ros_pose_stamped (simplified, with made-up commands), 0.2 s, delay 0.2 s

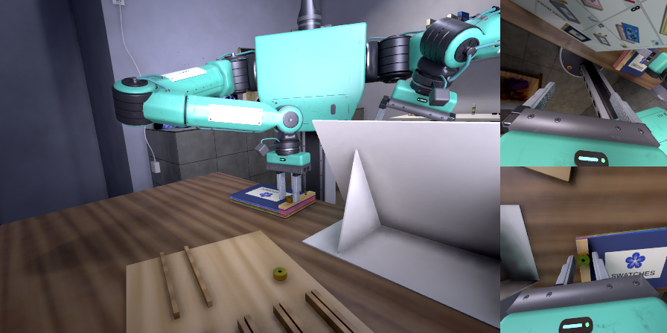R 318 -45 53, 1 0 -100, -43 -90 -1, 34. L 343 218 206, -40 -23 -89, -20 -92 33, 110. Base. Camera 1034 52 312, -94 -27 -23, -26 96 -7
right_pose: {position: {x: 0.3183, y: -0.0452, z: 0.0534}, orientation: {x: -0.975, y: 0.221, z: -0.004, w: 0.002}}
right_gripper: {position: 0.0338}
left_pose: {position: {x: 0.3431, y: 0.2178, z: 0.2056}, orientation: {x: 0.962, y: -0.130, z: -0.190, w: 0.144}}
left_gripper: {position: 0.1100}
base: {forward: 0.0000, left: 0.0000, turn_left: 0.000}

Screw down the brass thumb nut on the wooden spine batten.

right_pose: {position: {x: 0.3177, y: -0.0446, z: 0.0541}, orientation: {x: -0.982, y: -0.191, z: -0.006, w: 0.003}}
left_pose: {position: {x: 0.3430, y: 0.2176, z: 0.2057}, orientation: {x: 0.962, y: -0.130, z: -0.190, w: 0.144}}
